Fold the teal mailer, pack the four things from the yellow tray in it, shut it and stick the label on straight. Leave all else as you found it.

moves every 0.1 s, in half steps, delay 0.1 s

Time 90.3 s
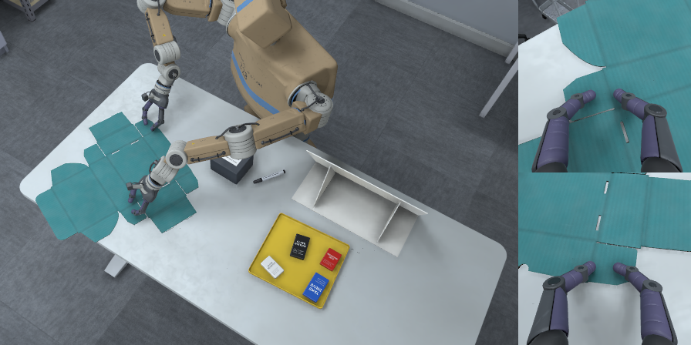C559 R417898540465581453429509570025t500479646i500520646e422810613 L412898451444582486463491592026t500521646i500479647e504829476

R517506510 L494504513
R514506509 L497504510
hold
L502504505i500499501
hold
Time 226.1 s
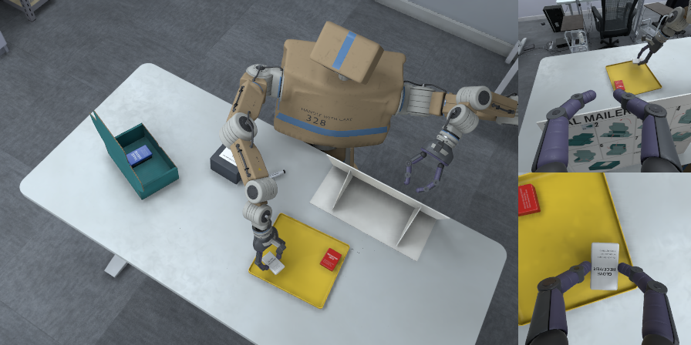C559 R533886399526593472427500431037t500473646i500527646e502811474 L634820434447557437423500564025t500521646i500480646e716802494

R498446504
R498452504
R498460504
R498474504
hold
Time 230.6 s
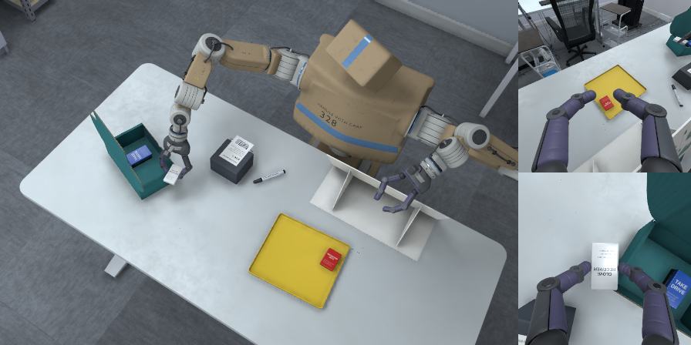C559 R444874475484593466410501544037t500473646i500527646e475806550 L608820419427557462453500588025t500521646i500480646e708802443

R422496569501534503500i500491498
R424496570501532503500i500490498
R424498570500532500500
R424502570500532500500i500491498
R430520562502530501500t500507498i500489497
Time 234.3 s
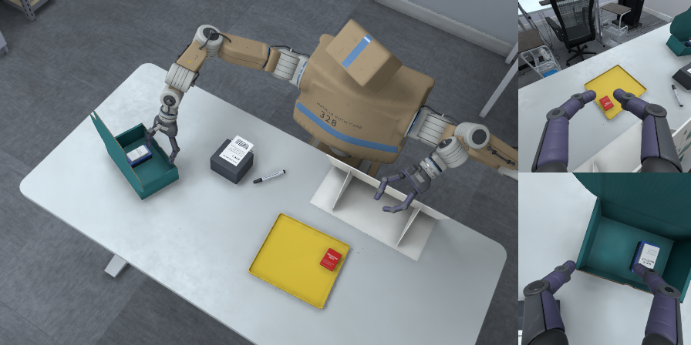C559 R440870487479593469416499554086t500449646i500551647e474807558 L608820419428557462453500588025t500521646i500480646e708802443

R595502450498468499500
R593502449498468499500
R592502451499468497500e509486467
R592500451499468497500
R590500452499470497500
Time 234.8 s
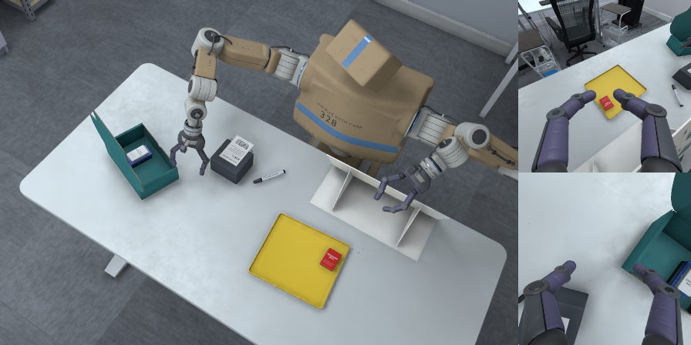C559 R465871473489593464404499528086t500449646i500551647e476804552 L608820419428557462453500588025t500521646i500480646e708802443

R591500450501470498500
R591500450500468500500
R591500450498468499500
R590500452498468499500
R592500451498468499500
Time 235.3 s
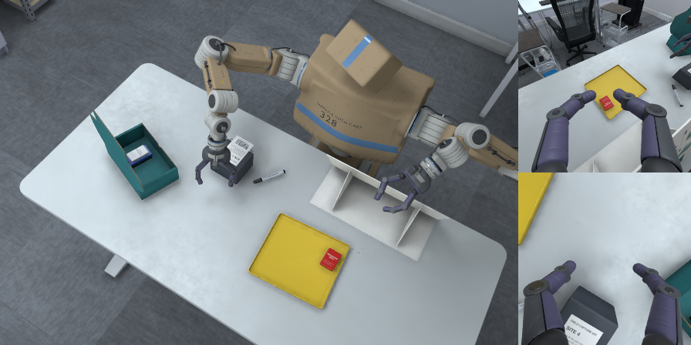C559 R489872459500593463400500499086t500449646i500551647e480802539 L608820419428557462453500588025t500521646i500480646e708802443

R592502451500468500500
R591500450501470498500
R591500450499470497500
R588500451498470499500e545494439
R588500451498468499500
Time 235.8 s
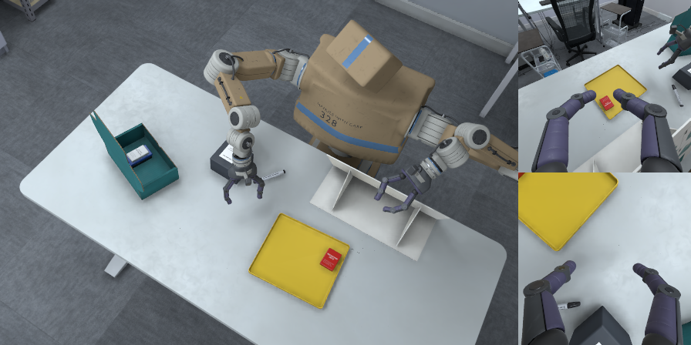C559 R514873445511593465404500471086t500449646i500551647e490800522 L609820419428557462453500588025t500521646i500480646e708802443

R590500452498468499500
R590500452498470499500
R585500452500472500500
R581500457500472500500
R571500463498476499500
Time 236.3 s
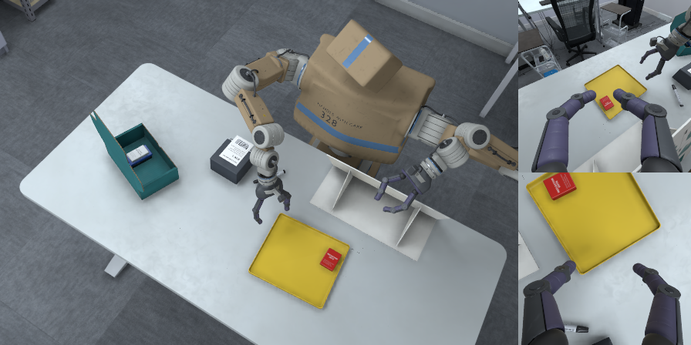C559 R537874432520593470416500446086t500449646i500551647e506801507 L609820419428557462453500588025t500521646i500480646e708802443

R544498477498484499500
hold
R499498502498500499500
hold
R498498504
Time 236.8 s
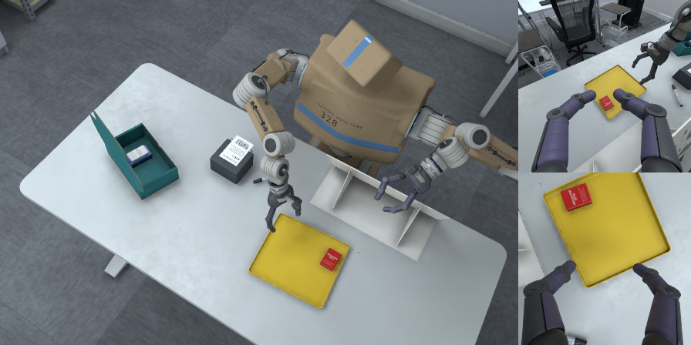C559 R543874429522593470420500440086t500449646i500551647e511801504 L609820419427557462453500588025t500521646i500480646e708802443

hold
hold
R496496503
hold
hold
hold
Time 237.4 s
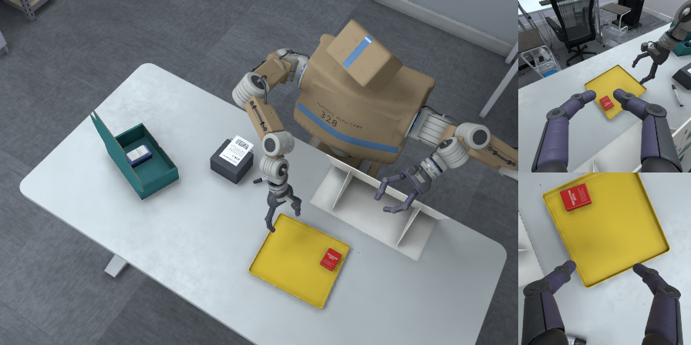C559 R543874429522593470420500440086t500449646i500551647e511801504 L609820419427557462453500588025t500521646i500480646e708802443

B500500504
B502500515
B504499532
R499498502 B505499548
B506499560
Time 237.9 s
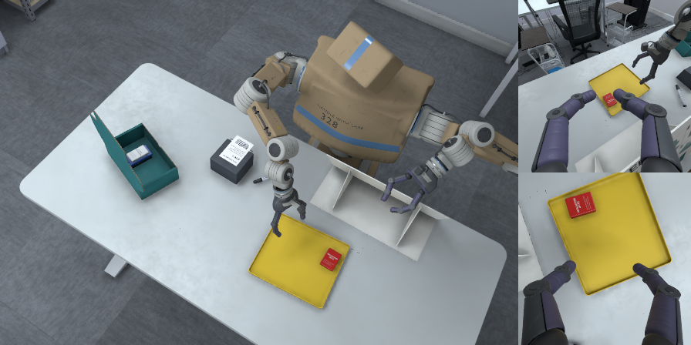C559 R551874422525593472425500434086t500449646i500551647e513801494 L618820418431557456446500584025t500521646i500480646e715802451

B507499566
B507499568
B507499564
B506499556
B505499544
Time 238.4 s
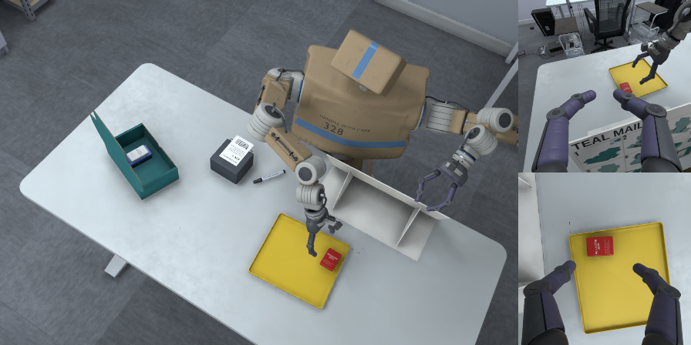C559 R578874409531593479443500418086t500449646i500551647e524801470 L643820421443557441428500569025t500521646i500480646e730802475

B503499528
hold
hold
hold
hold
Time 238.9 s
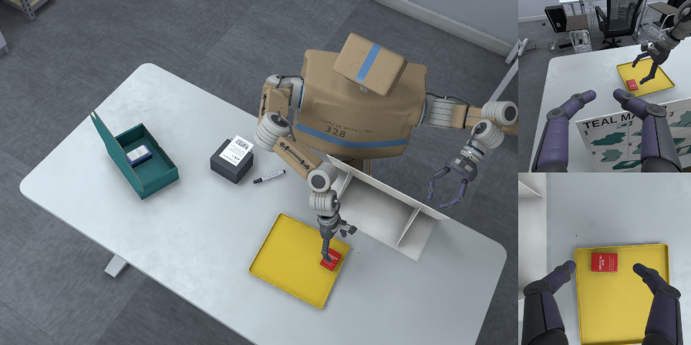C559 R583874407532593480447500415086t500449646i500551647e527801466 L648820422446557438424500566025t500521646i500480646e732802480

R499522502e502508496
R496548503e500520491
R496564503e497532488
R496568503
R496568503
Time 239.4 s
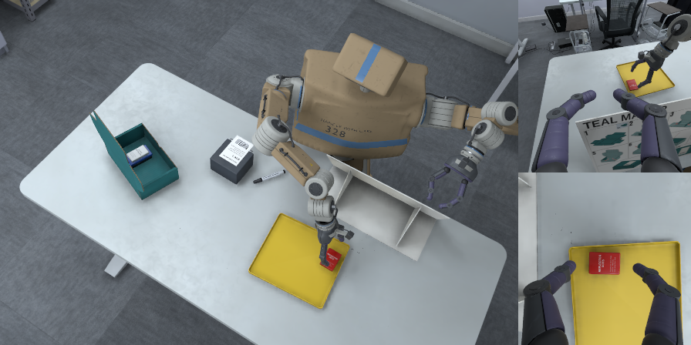C559 R583885407532593480447500415086t500449646i500551647e526805464 L648820422446557438424500566025t500521646i500480646e732802480

R496562503t500507500i500495500
R498552504
R499536502
R499518502t500501500i500495500
Ri500495500
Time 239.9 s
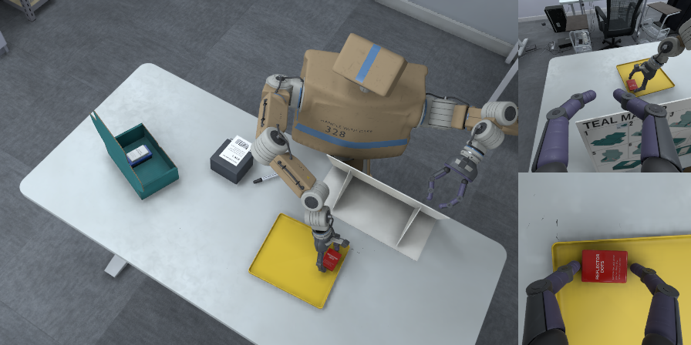C559 R583898407532593480447500415075t500455646i500547646e526814461 L648820422446557438424500566025t500521646i500480646e732802480

Ri500495500
Rt500502500
Rt500503500i500495500
Rt500504500i500494501
Rt500505500
Ri500499501
Rt500505500
Rt500505500
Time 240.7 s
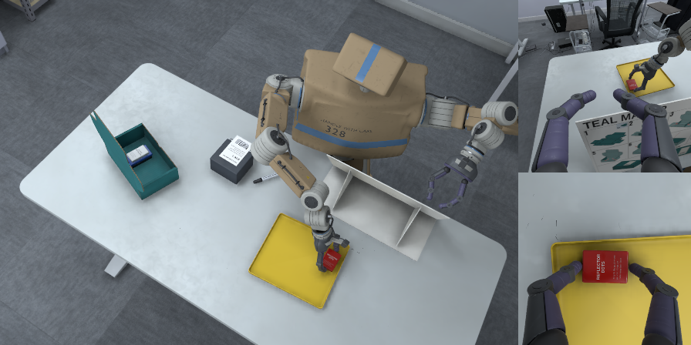C559 R583898407532593479447500415070t500459646i500545647e526814461 L648820422446557438424500566025t500521646i500480646e732802480

Rt500505500
Rt500505500i500499500
R498498504t500505500i500499500
R496494503i500492500
R496488503t500509499i500484499
R498482504t500512497i500476497
R500480504t500513497i500478497
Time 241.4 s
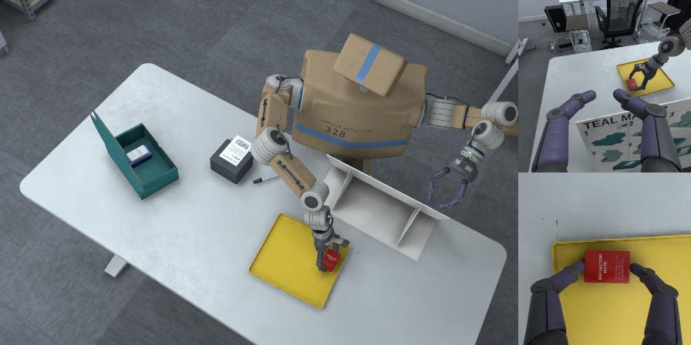C559 R583897407532593480447500415065t500462646i500544647e525813462 L648820422446557438424500566025t500521646i500480646e732802480

R499480502t500515497i500477497
R499478502i500478497
R499476502
R499474502
R498474504
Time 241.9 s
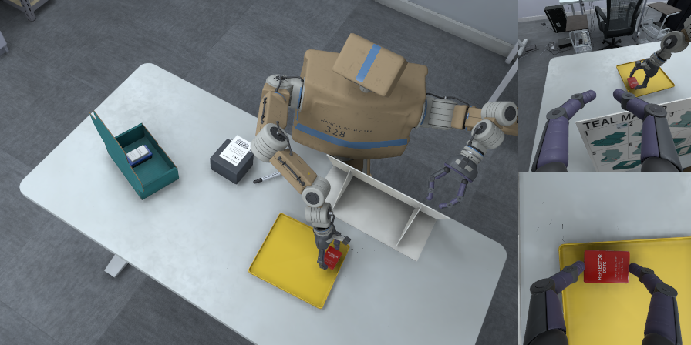C559 R583892407532593480447500415064t500463646i500544647e525809463 L648820422446557438424500566025t500521646i500480646e732802480

R498472504
R496470503
R499470502
R499470502
R499470502
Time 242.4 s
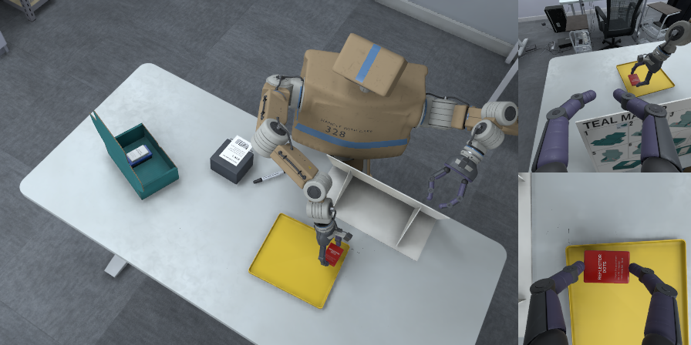C559 R583886407532593480447500415064t500463646i500544647e526806464 L648820422446557438424500566025t500521646i500480646e732802480

R498470504
R498472504
R498474504
R499474502
R499476502
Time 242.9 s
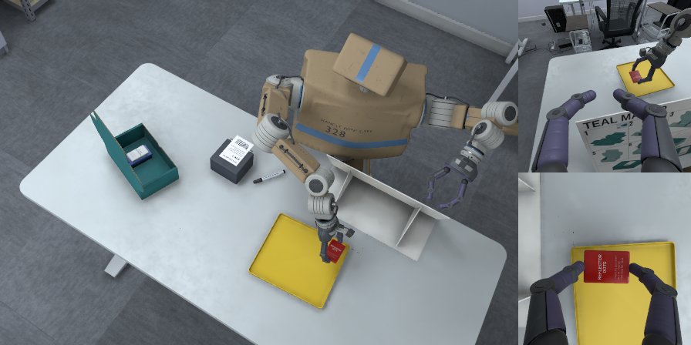C559 R583878407532593480447500415064t500463646i500544647e526802466 L648820422446557438424500566025t500521646i500480646e732802480

R498478504
R498480504
hold
R497494501
hold
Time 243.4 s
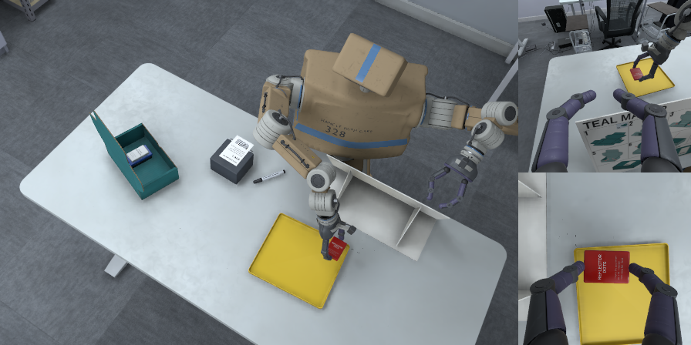C559 R583874407532593480447500415064t500463646i500544647e527800467 L648820422446557438424500566025t500521646i500480646e732802480

hold
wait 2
R500498504
R501498503
R501498503
hold
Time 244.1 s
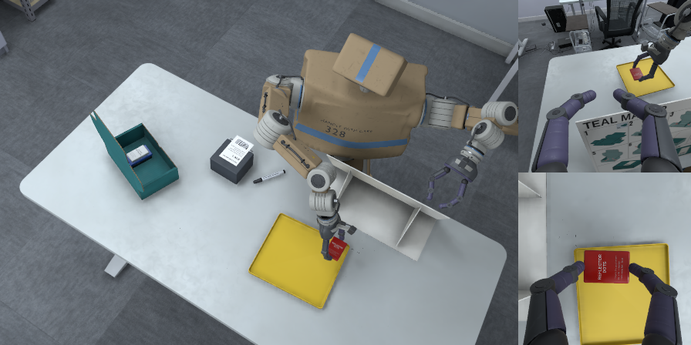C559 R583874407532593480447500415064t500463646i500544647e527800466 L648820422446557438424500566025t500521646i500480646e732802480

hold
B500500496
B498500485
B496500468
B495501453
B494501441
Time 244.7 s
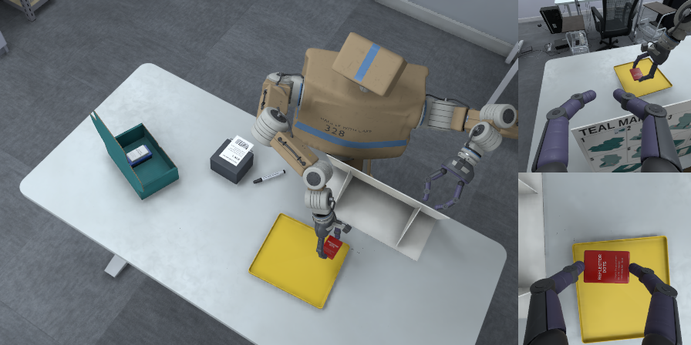C559 R575874410530593478441500419064t500463646i500544647e522800475 L641820420442557442429500570025t500521646i500480646e727802470

B493501435
B493500432
B493500435
B494500445
B495501457
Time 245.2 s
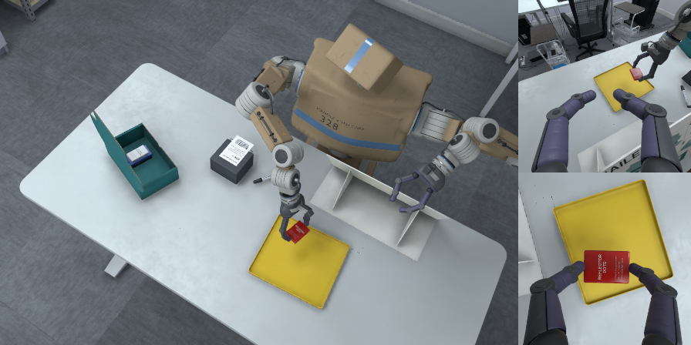C559 R548874424524593472424500435064t500463646i500544647e512800499 L615820419430557457447500585025t500521646i500480646e711802448

B497501473
hold
hold
hold
hold
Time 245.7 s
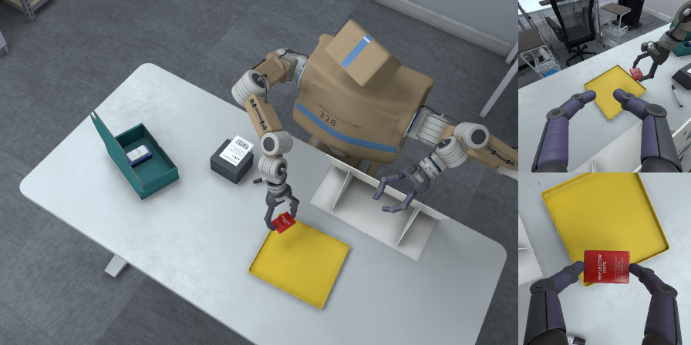C559 R542874429522593470420500440064t500463646i500544647e511800505 L608820419428557462453500588025t500521646i500480646e707802443

R467496522500512500500
R434498539500522500500
R415498552500528500500
R410498554500530500500
R412496553500532500500
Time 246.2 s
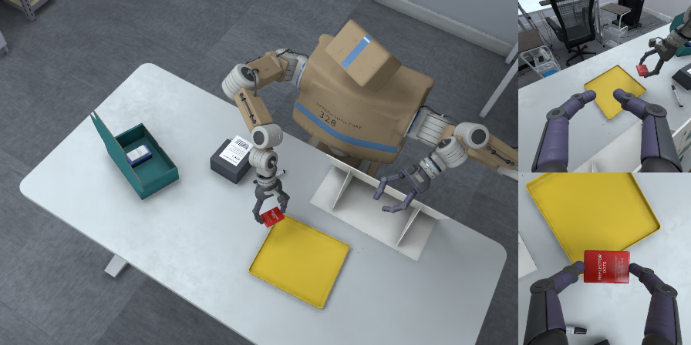C559 R528874437517593467411500454064t500463646i500544647e497799515 L608820419427557462453500588025t500521646i500480646e707802444

R410498552500532500500
R410498552500532500500
R407498555502532501500
R410498554502532501500
R408498553500532500500
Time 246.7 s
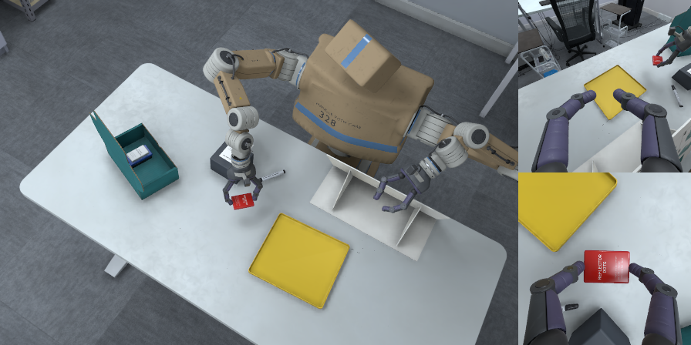C559 R503874451507593463402500482064t500463646i500544647e484800531 L608820419427557462453500588025t500521646i500480646e707802444

R410496554500532500500
R410498554502532501500
R408498553502534501500
R410498552500532500500e484506543
R408498553500532500500
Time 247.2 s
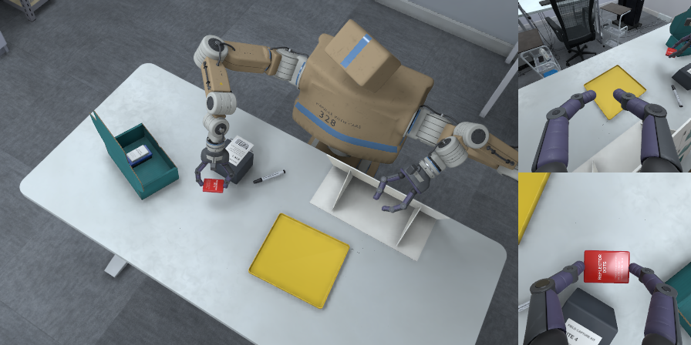C559 R478874464496593463401501513064t500463646i500544647e477802546 L608820419428557462453500588025t500521646i500480646e707802444

R408496553499534502500
R411496551501532503500
R410496552502532501500
R410498552502532501500
R409498551501534503500
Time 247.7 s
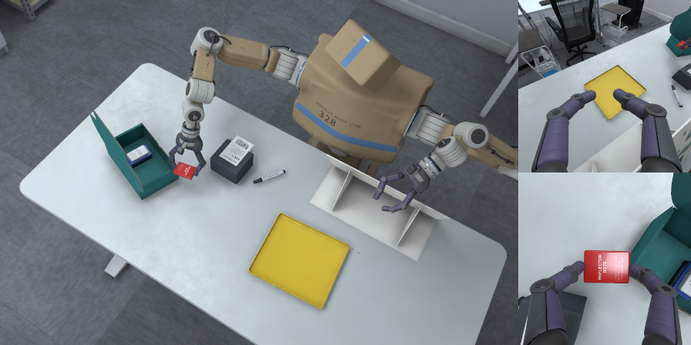C559 R456874477486593465408501538064t500463646i500544647e474805555 L608820419428557462453500588025t500521646i500480646e707802444

R411496551499532502500
R410496554500532500500
R408496553500534500500
R412498549501534503500
R412510549501534503500
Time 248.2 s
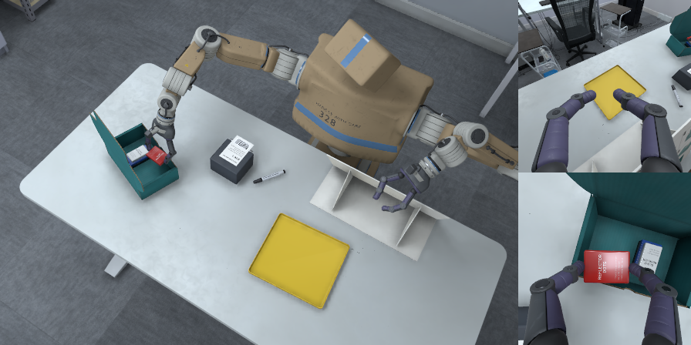C559 R428874492476593472426502567064t500463646i500544647e473808558 L608820419428557462453500588025t500521646i500480646e707802444

R420524546501532503500
R448548530501520503500
R475566515
R494560504
R502546501
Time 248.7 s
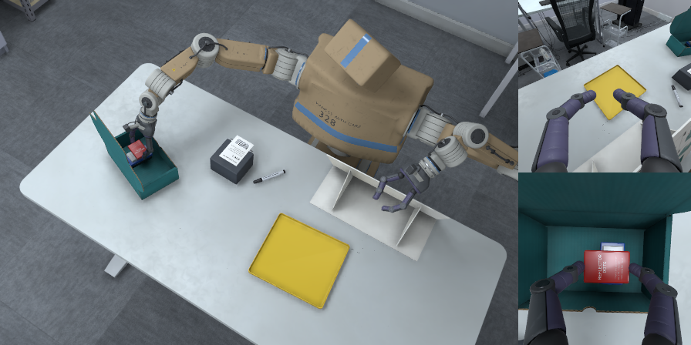C559 R413887501471593477439500579064t500463646i500544647e471815556 L608820419428557462453500588025t500521646i500480646e707802444

R504520500
hold
hold
hold
Rt500511498i500483498
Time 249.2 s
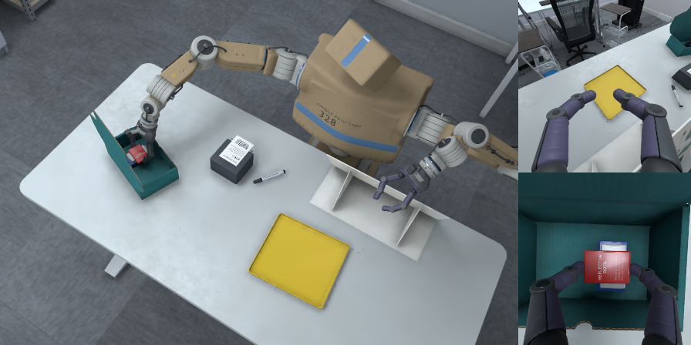C559 R413890501470593477439500579064t500463646i500544646e470816556 L608820419428557462453500588025t500521646i500480646e707802443

Rt500504500i500494500
Rt500499500i500501500
Rt500496500i500503500
Rt500495500i500504500
Rt500487500i500508500
Rt500490500i500505500
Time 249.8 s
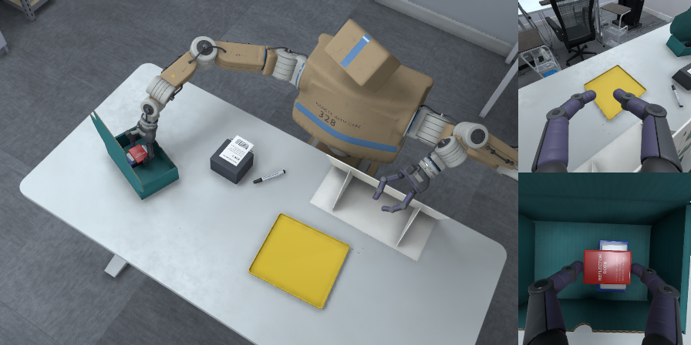C559 R413891501471593477439500579073t500459646i500548646e470816556 L608820419428557462453500588025t500521646i500480646e707802444

Rt500494500i500500501
Ri500497500
hold
R502492501
R502474501
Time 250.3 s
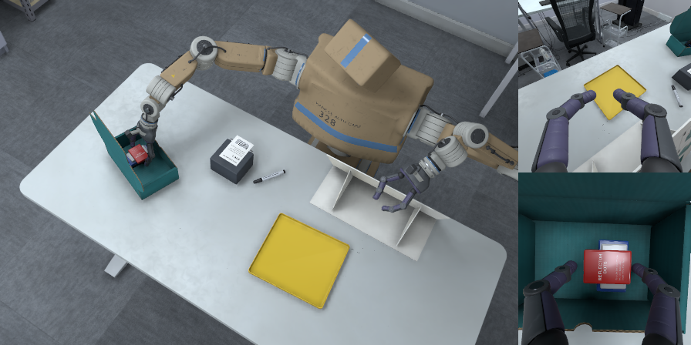C559 R413891501471593477439500579082t500450646i500549647e470816556 L608820419428557462453500588025t500521646i500480646e707802444

R503450504
R504424506
R506412514
R510424543
R514442571
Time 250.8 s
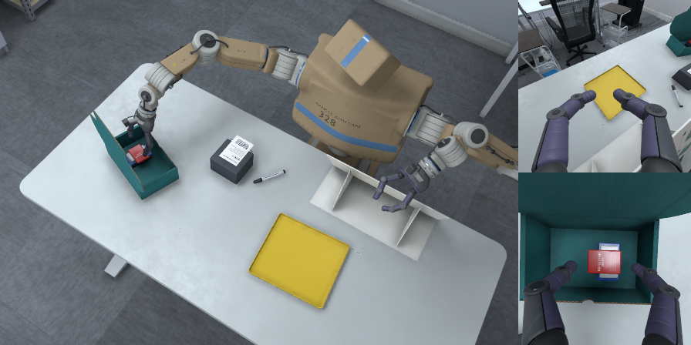C559 R414873505470593477439500579082t500450646i500549647e472809559 L608820419428557462453500588025t500521646i500480646e707802444

R517468590
R517490584
R512498553
R505498518
hold
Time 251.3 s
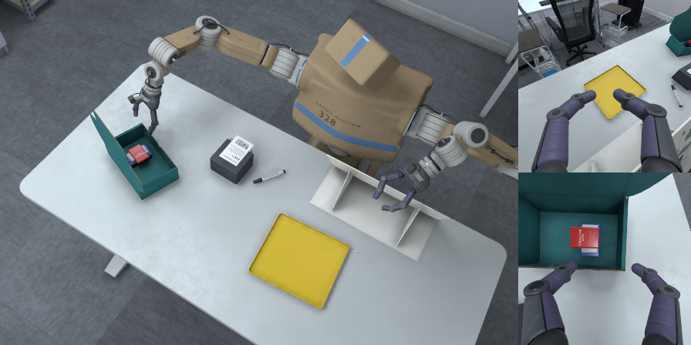C559 R417870520470593477439500579082t500450646i500549647e472811575 L608820420428557461453500588025t500521646i500480646e707802444

hold
R504496502
hold
B500497498
B502490492
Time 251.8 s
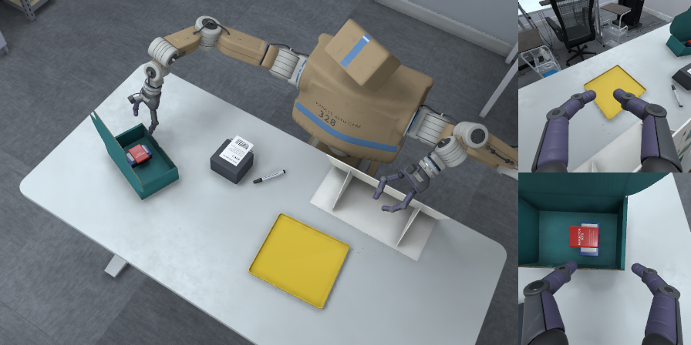C559 R417869521470593477439500579082t500450646i500549647e473811575 L607820419428557462453500588025t500521646i500480646e707802443

B503480483
B505468474
B506458467
B507450460
B507444455
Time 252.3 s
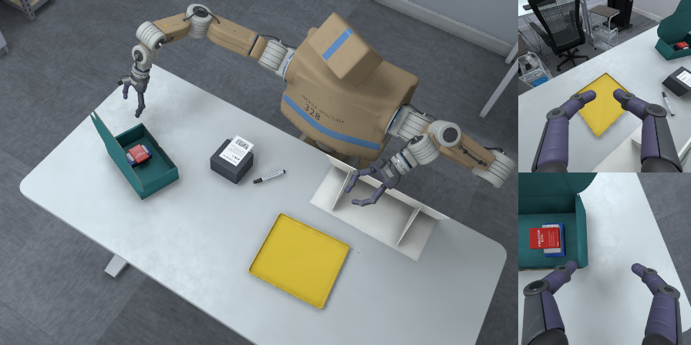C559 R399870547468593480448500585082t500450646i500549647e460811595 L578820427424557469463500593025t500521646i500480646e679802441

B508437450
B508433447
B508432445
B508433446
B508437450
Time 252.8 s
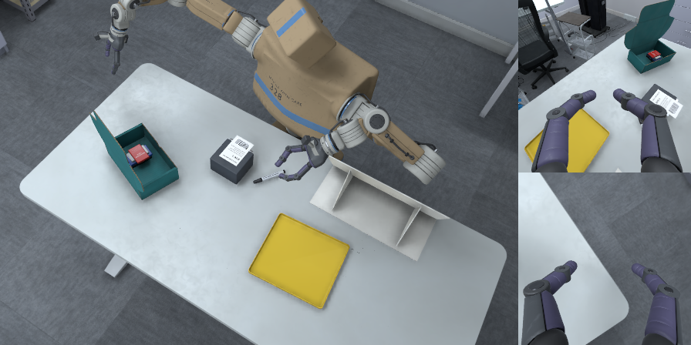C559 R372870603465593487465500594082t500450646i500549647e442811638 L524820450420557485481500598025t500521646i500480646e627802443

B508442454
B507447457
B506456465
B505465472
B503476480
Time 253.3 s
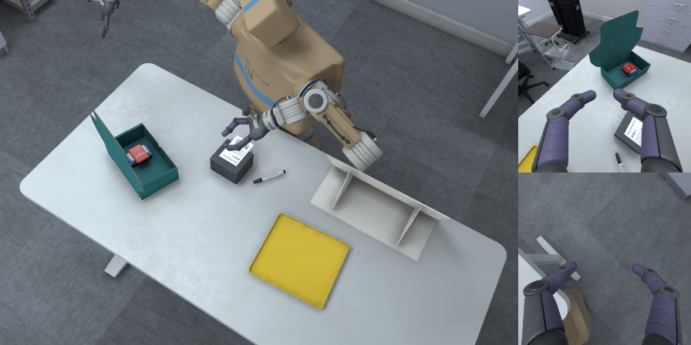C559 R360870647464593492479500598082t500450646i500549647e434811671 L488820473418557496496500600025t500521646i500480646e589803452

B502487489
hold
hold
hold
hold
